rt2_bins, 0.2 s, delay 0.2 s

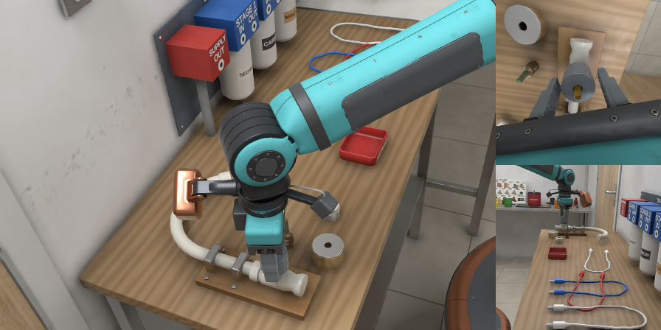R 453 481 85, 0 0 -100, -52 85 0, 56. Camera 104 885 755, 50 -55 -67, -80 -59 -11

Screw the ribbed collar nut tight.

0 128 128 128 128 128 211 126
